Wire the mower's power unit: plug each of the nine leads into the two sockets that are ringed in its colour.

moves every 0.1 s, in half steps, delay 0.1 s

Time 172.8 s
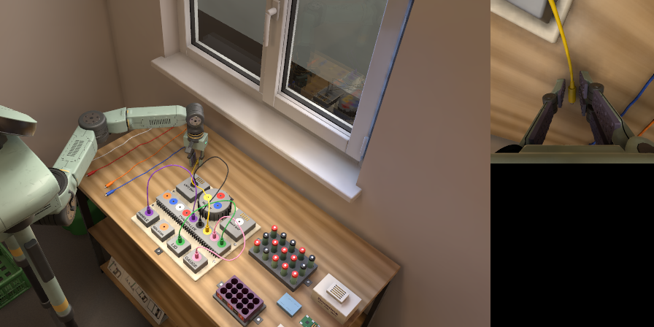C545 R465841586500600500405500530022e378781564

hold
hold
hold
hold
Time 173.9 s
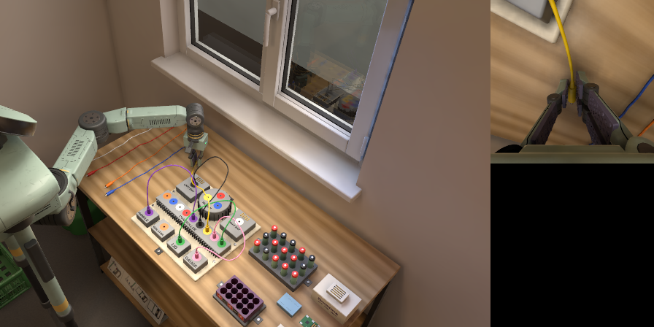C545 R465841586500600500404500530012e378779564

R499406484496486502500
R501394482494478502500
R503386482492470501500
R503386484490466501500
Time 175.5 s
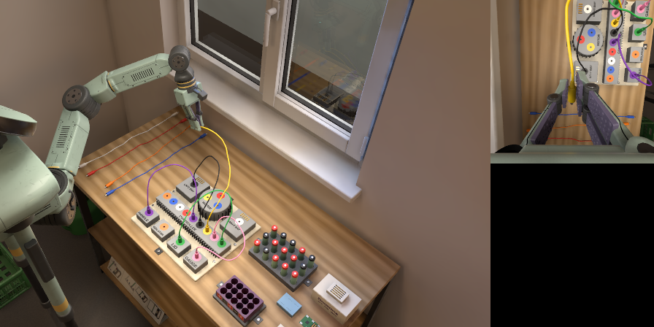C545 R471771562525595480438500422012e374748557

R510502443491434481500e444512504
R510502441493434481500e450506500
R508500440497434482500e464496495
R508502438499432482500e484502499
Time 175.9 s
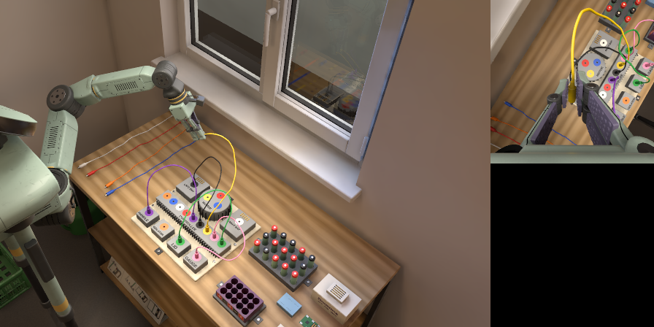C545 R473771549544589493483500401012e361749557

R508504440501432482500e506502502
R510508443501434482500e526492500
R510524443503432482500e552496502
R508546448507432482500e580510504
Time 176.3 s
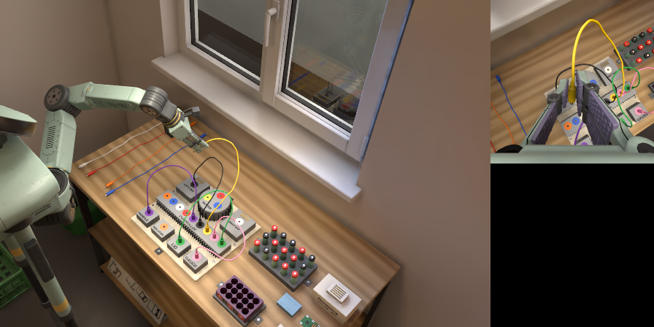C545 R475772535554581522538500407012e365748557

R507574458509434485500e596508497
R506594468509438487500e599490483
R506604474511444489500e602484477
R505608480511452493500
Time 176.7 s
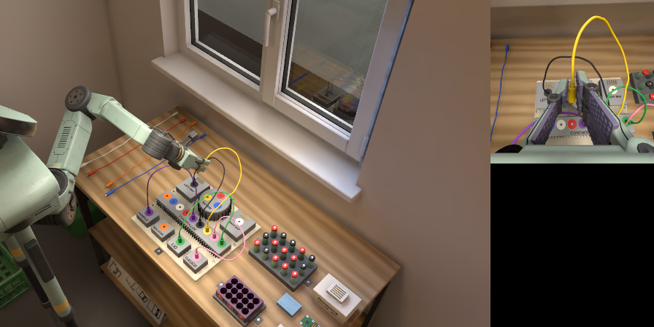C545 R476787527546574549573500431012e380748556

R505614492506466494500
R508608507502482496500
R516586529500492500500
R527556548
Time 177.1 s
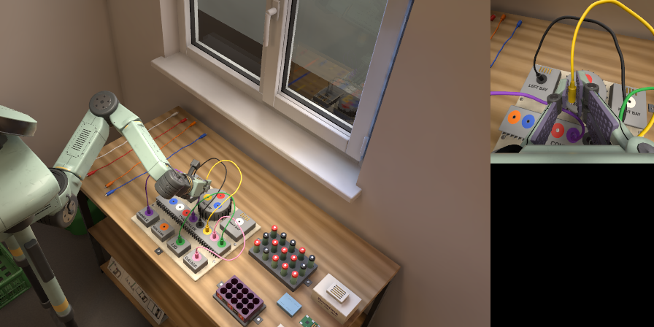C545 R478813526534569564588500453012e399753553

R527530550500500500500
R519512541
R511502521
hold
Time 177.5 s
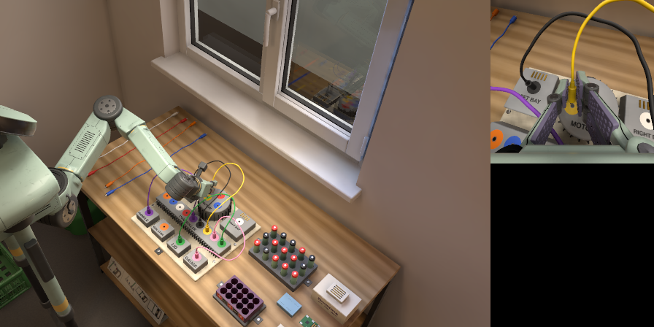C545 R483819536534569564589500454012e397756555

hold
hold
hold
hold
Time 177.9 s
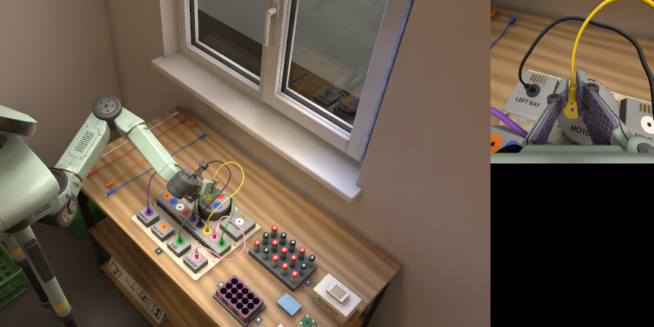C545 R483819536534569564588500453012e397756555

hold
R500508496
R498516494
R499516492
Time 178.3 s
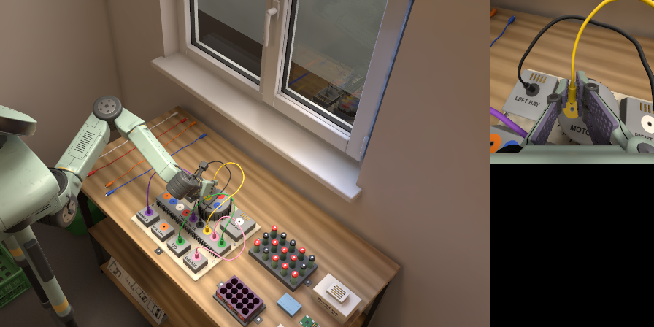C545 R483820535534569564588500453012e397756555

R498510494
R498504494
R497504492
R497504492
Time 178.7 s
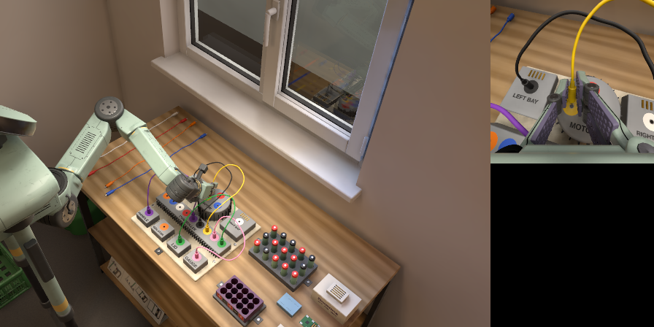C545 R483821534534568564588500453012e399757555

R497502492
R495500490
R493500487
R493502487
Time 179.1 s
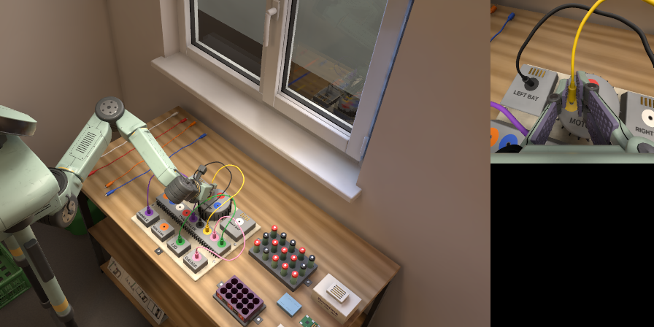C545 R482821532534568565588500453012e399757555

R493502487
R493504487
R493506487
hold
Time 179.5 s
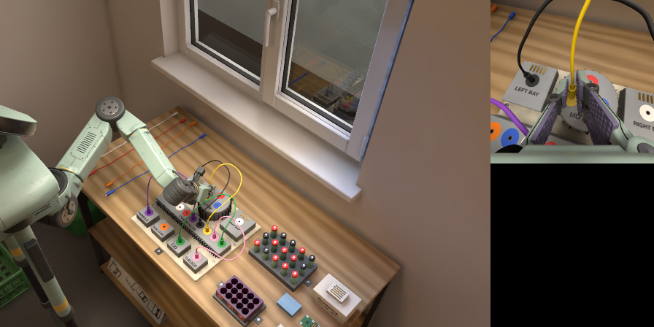C545 R481821530534568565588500453012e400757555

hold
R498504498
hold
hold
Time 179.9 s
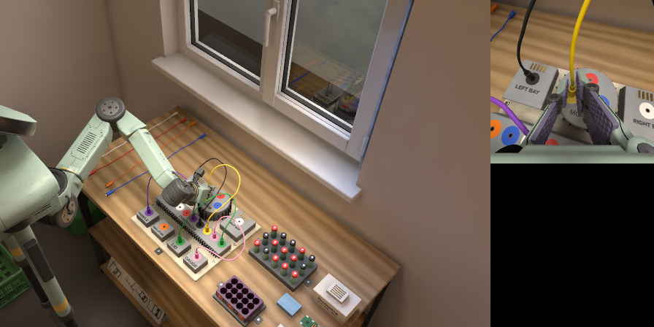C545 R481821530534568565588500453012e400757554

hold
R498504498498500502494
R498504498498500502494
R500504500498500502494
hold
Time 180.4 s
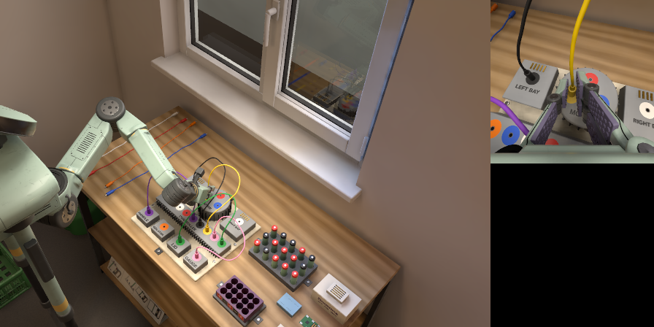C545 R481821530534568564588500453012e400757554

R500506500
R498508498
R498512498
R500516498
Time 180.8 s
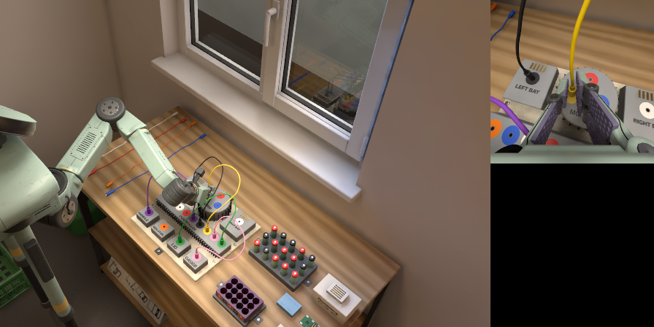C545 R481821530534568564588500453011e400757554

R500518500
R500520500
R500520500
hold
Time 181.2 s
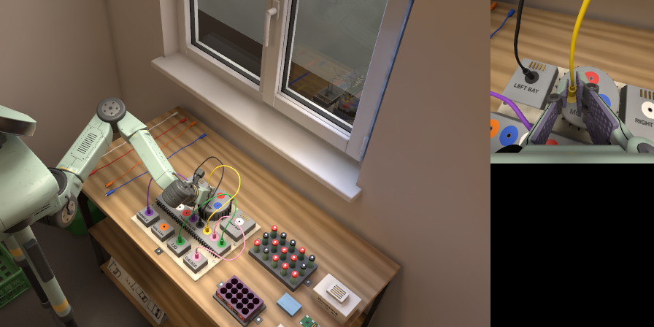C545 R481822530534568565588500453011e401758554

R500518500
R500510500
R500504500
R500502500
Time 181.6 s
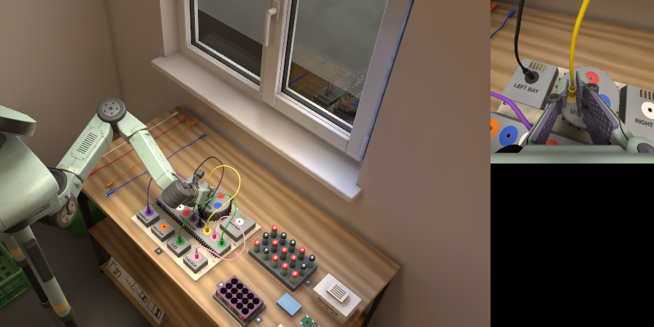C545 R481822530534568565588500453011e401758554

hold
hold
R500500500500500500512
hold
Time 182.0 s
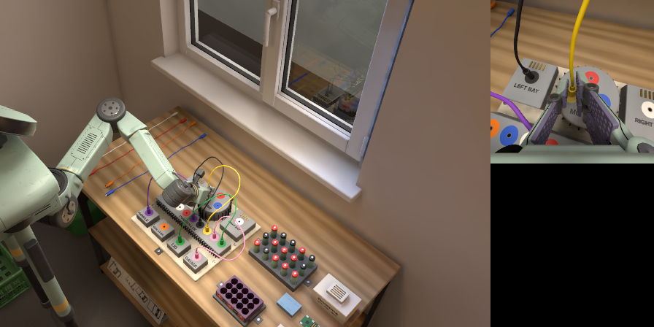C545 R481822530534569564588500453011e400758555

hold
R500498500
hold
R500500500
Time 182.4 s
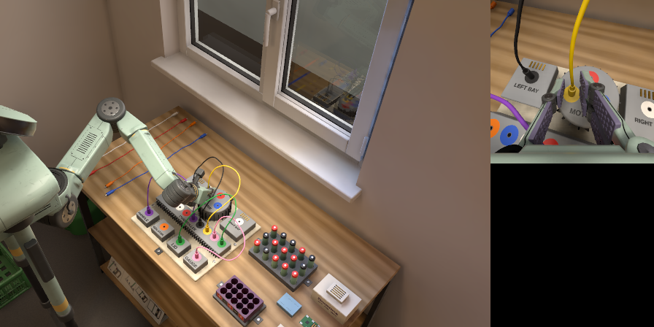C545 R481822530534569564588500453023e400758555

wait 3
R489476481500500500504
R476448464498500500500
R471420460496502502500
R468404468494502504500
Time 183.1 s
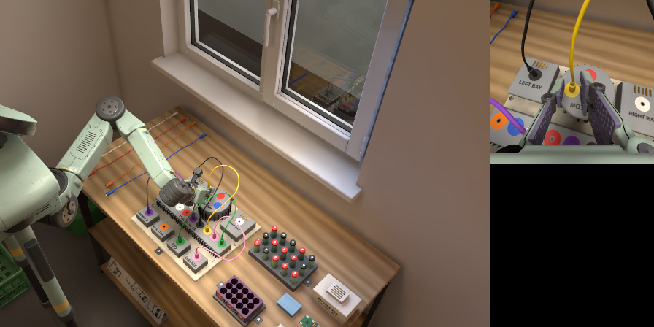C545 R478817526534569564588500453027e400755554

R467394484489502507500
R464394501487504509500
R445408516483506511500
R420430524481508513500
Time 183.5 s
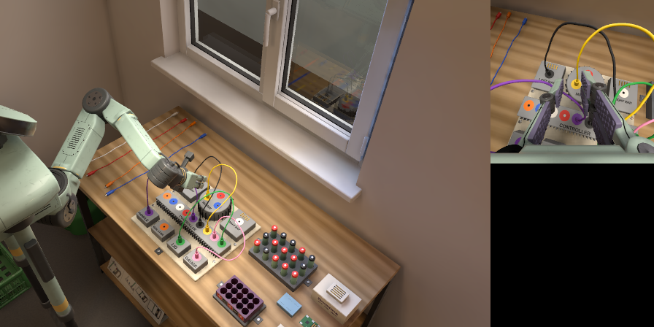C545 R470792522533576556587500450027e386746555

R402458529479508513500
R391482532479508513500e372530517
R389496534479508515500e361520502
R387500534481508515500e351508483
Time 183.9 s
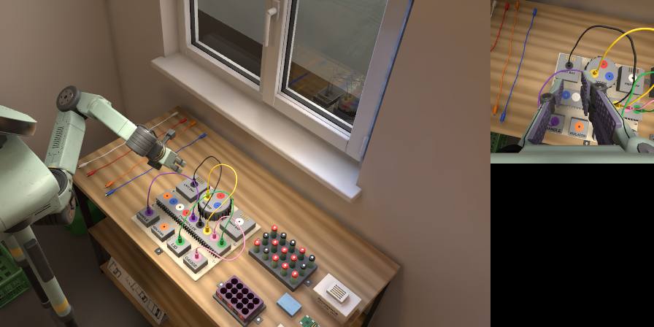C545 R452785527529585544584499445027e367750558

R387508532481508515500e352508469
R389518532479508517500e364524464
R398534531479508517500e378534461
R406554527481506517500e393538460
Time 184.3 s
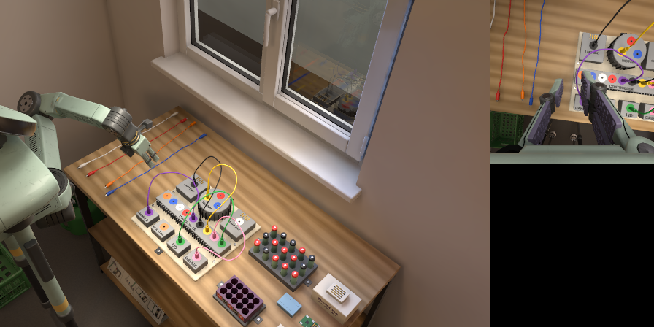C545 R425787535521594527580500439027e329756551

R414572524483506515500e410552464
R424582521483506515500e417540458
R428588521483506515500e429538457
R428588521485506515500
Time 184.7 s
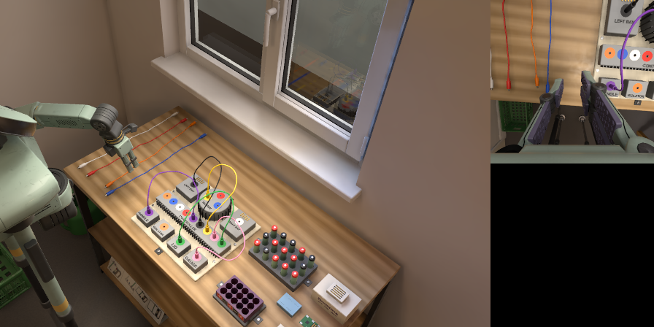C545 R407803540512598513577500436027e311766542

R432590519487508513500
R437592518487506513500
R447588514489504511500
R463578509493504508500
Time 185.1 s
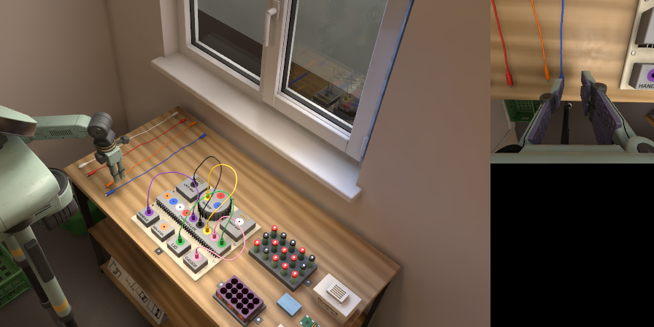C545 R393823544503600502573499432027e302779535

R480562505
R492544503500500502500
R498522502500500502500
hold
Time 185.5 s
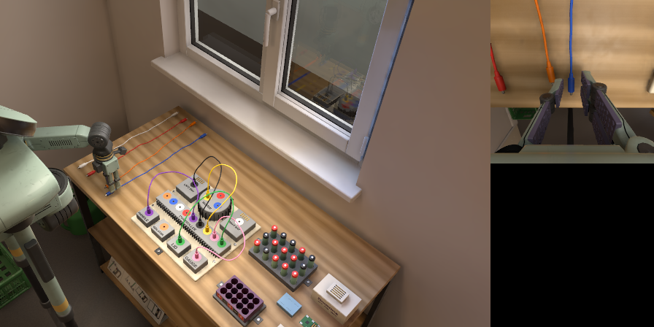C545 R389835545501600500572499431027e300783533

R500500500
hold
R500502500500500500494
R500510500
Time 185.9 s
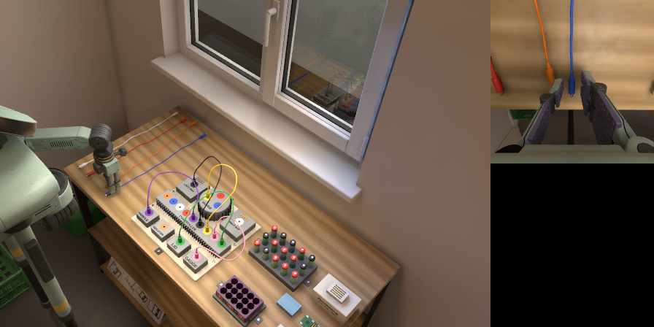C545 R389836545500600500572500431027e300784533

R500520500
R500524500
R500522500
R500516500
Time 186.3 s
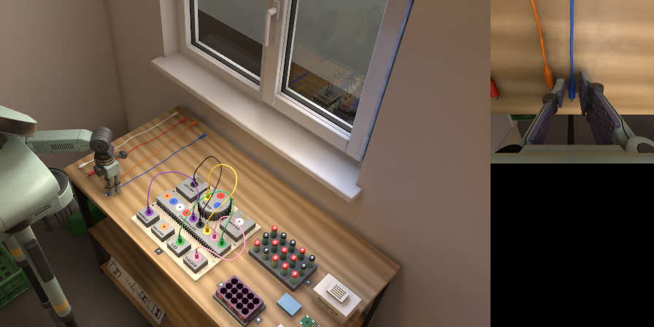C545 R389840545500600500572500431021e300785533

R500508500
R500504500
hold
hold
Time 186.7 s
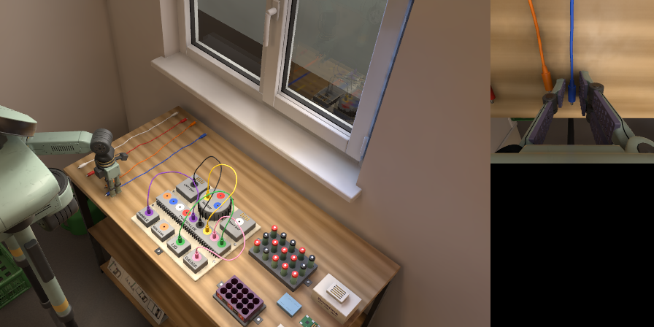C545 R389842545500600500572500431021e300786533

hold
R500500500500500500488
hold
hold
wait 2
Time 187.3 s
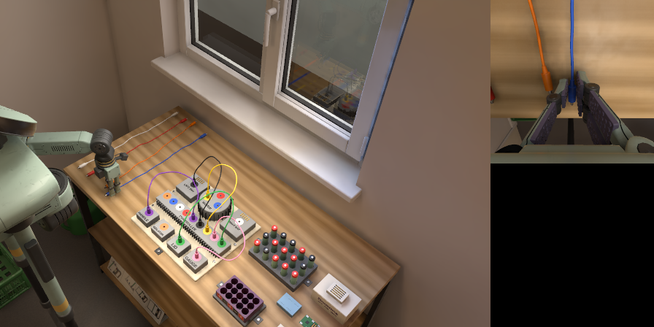C545 R389842545500600500572500431012e300786533

hold
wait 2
R508466503
R518432503502500498500
R534408498506500494500
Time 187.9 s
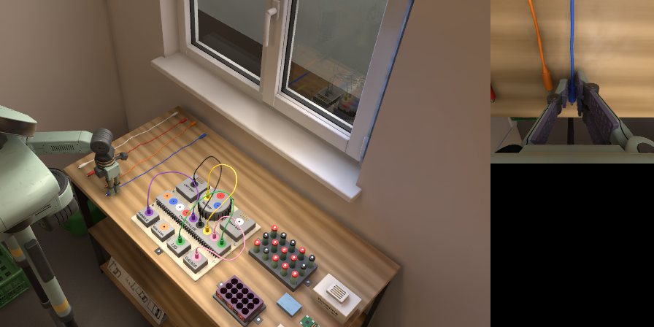C545 R389839545500600500572500431012e300785533

R549400491511500491500e532454530
R559394484513500487500e538452533
R566398479513500485500
R568400477513500485500
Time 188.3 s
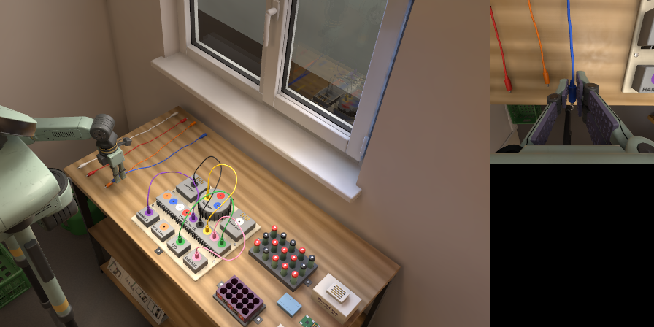C545 R399818544506600507572500431012e306775539

R570400477515500485500
R570404477515500485500
R574412475515500485500
R588426470515500483500
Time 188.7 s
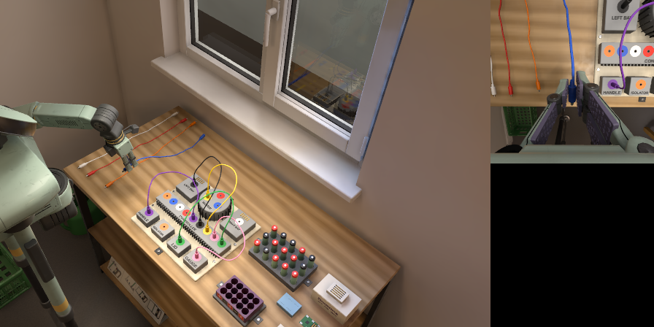C545 R413797539517597518572500431012e317760545

R601448467517500481500
R609470466517500481500e598450525
R613488462517500481500e622478539
R617498462517502481500e637500542
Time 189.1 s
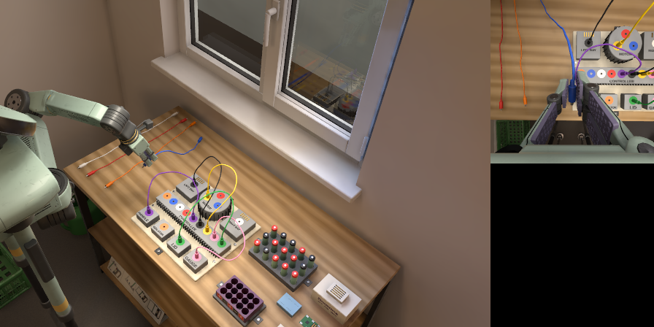C545 R437785531529590531572500431012e342745552

R617502460519502481500e644504532
R615502462519500481500e639500516
R617502460520500479500e644512508
R611514464520500479500e631508495
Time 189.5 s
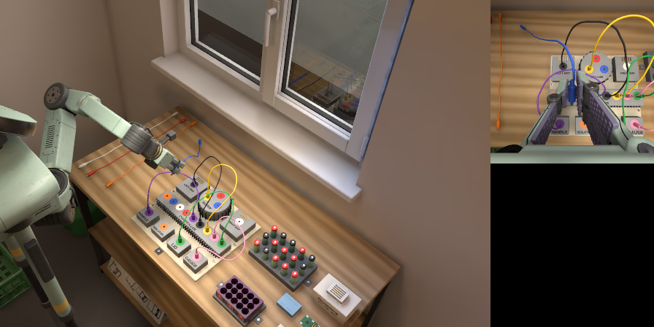C545 R461785523540581543572501431012e373746556

R607532463520500479500e618496480
R584562472520500479500e603526487
R560592480520500479500e588558498
R539614491513502485500
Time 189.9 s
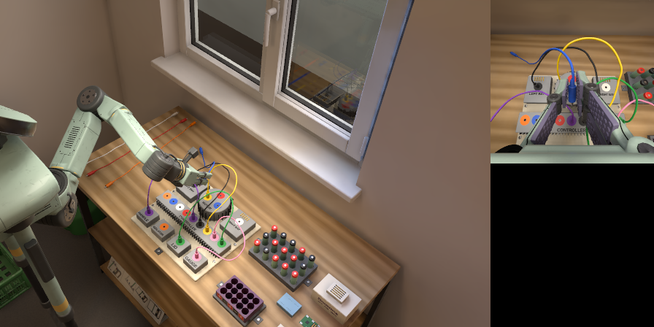C545 R480791517549569552573500431012e391747554

R526616502509502491500
R530592524
R541568541
R537536543
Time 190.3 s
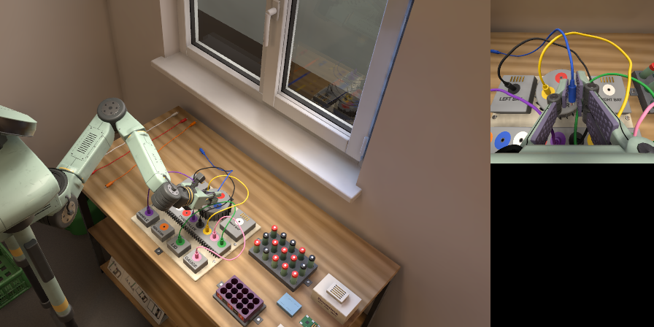C545 R489815519554561557572500431012e402761555

R528516532
R515506519
hold
R500500502
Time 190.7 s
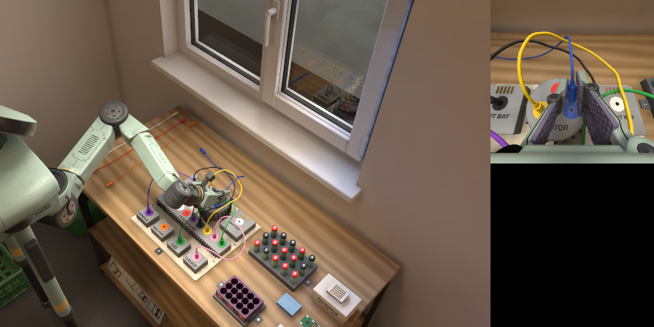C545 R494819525555562557572500431012e401762555

hold
hold
R498508496
R496516494
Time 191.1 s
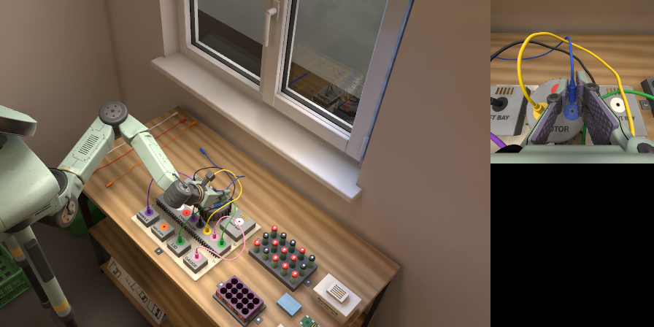C545 R494819525555562557572500431012e401762555

R494516494
R494512496
R496506496
R494506494
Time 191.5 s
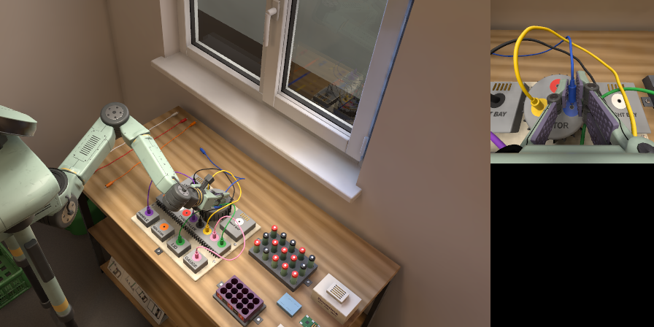C545 R493821524555561557572500431012e402764555

R494506494
R494502494
R491500491
R489498489
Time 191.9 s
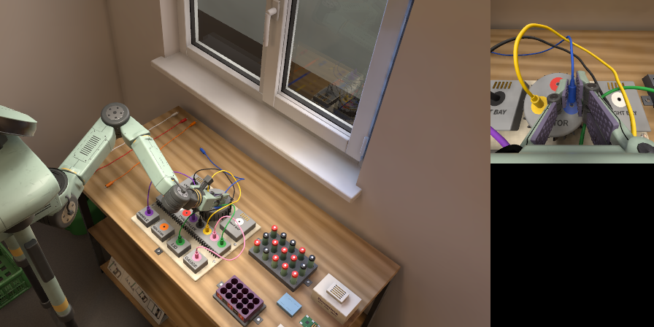C545 R493822523555561557572500431012e402764555

R489500489
R489502487
R489504487
R489506489
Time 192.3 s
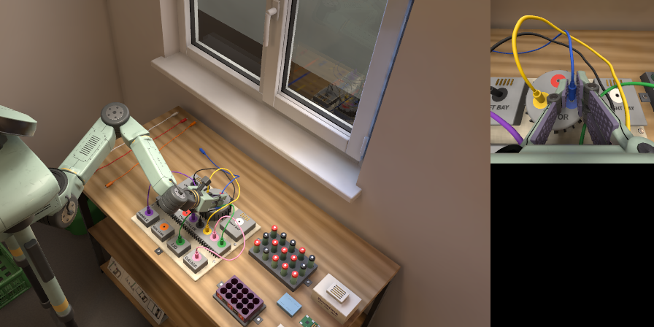C545 R491821521555561557572500431012e403764555

hold
hold
hold
hold
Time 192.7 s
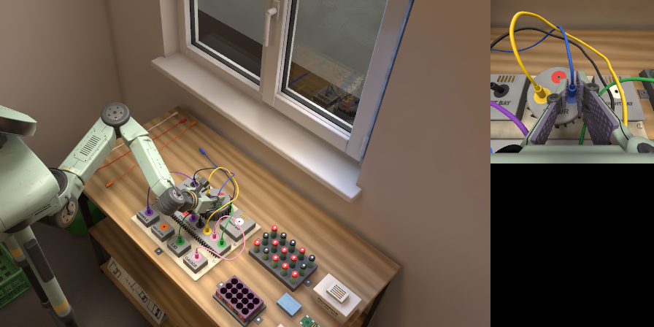C545 R490821520555561557572500431012e403764555

hold
R498506498498500502494
R498506498498500502494
R498506500498500502494
hold
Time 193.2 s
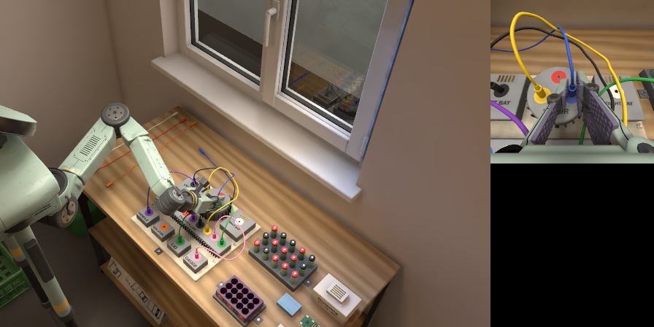C545 R490821520555561557572499431012e403764555

hold
hold
R500508498
R500512498
R498514500e502500498
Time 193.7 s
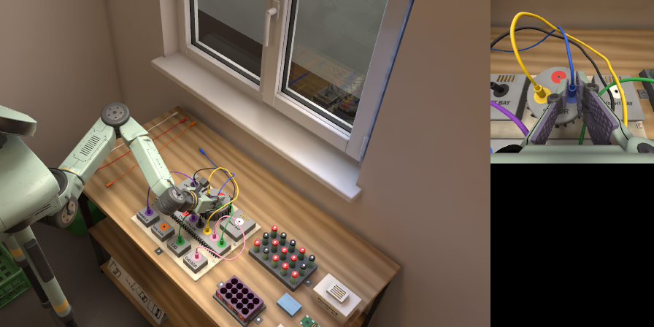C545 R490821520555561557572499431011e403764555

R498518500
R500522500
R500524500
R500522500498500504500
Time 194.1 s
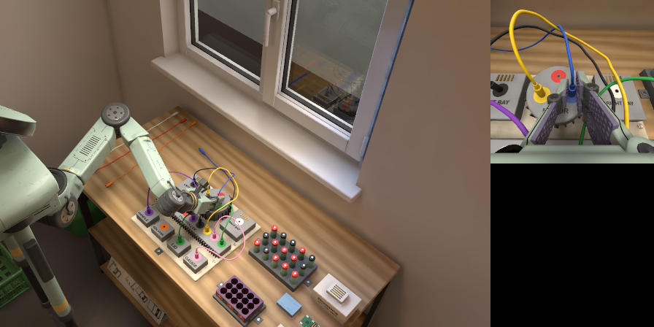C545 R490822520555560557572499431011e403764555

hold
R500514500
R500504500
R500500500
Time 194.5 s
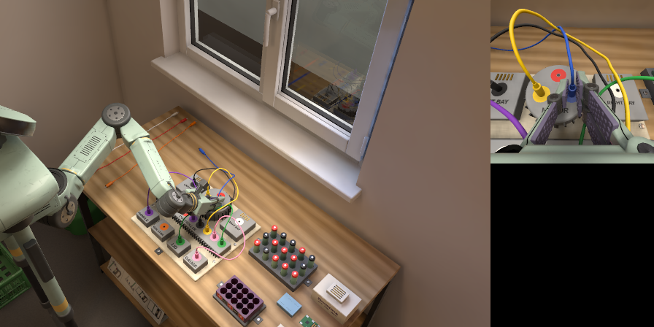C545 R490822520555560558572499431011e403764555

hold
hold
hold
R500500498500500500511
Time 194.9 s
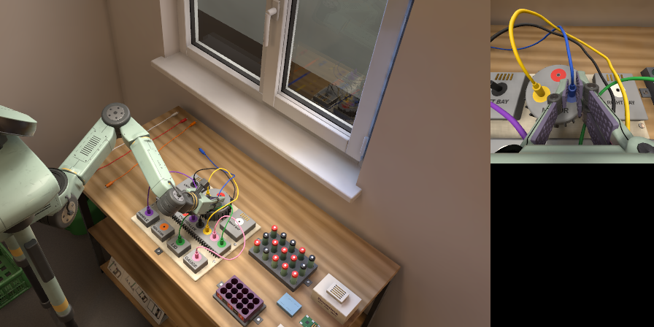C545 R490822520555561557572500431011e403764555

hold
R500498500
hold
hold
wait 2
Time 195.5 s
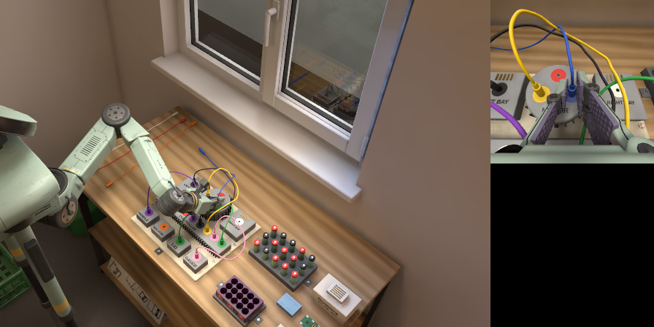C545 R490822520555561557572500431018e403764555

R500502500
hold
hold
hold
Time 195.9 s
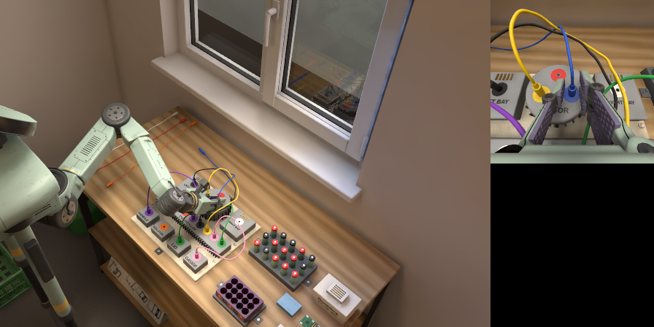C545 R490822520555561557572500431023e403764555

hold
R485474485500500500505
R470446472500502500500
R464418471498506502500
R471402480496510506500
